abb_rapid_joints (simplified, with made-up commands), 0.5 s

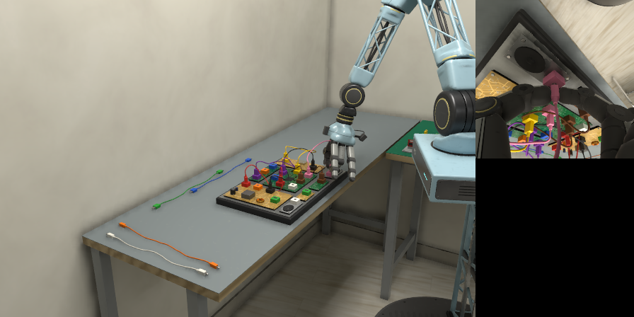R joints 76 34 43 142 -45 10 -105, 436 -203 58, 23 15 -96, -35 94 6, 4, tips 0 -15 157, 30 126 156, 0 13 159, -30 120 162. Torso joints 497. Base. Camera 443 1474 739, 18 -92 -36, -98 -19 -3
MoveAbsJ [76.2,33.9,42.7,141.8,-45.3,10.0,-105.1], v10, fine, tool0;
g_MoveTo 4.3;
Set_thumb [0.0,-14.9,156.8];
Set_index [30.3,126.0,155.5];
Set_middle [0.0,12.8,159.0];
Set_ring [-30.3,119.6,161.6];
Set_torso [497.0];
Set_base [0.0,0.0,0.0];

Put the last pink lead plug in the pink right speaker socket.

MoveAbsJ [72.9,34.6,39.1,141.6,-46.5,8.1,-103.8], v30, fine, tool0;
g_MoveTo 0.0;
Set_thumb [0.0,5.9,142.2];
Set_index [30.3,126.3,155.3];
Set_middle [0.0,-20.5,134.2];
Set_ring [-30.3,119.7,161.7];
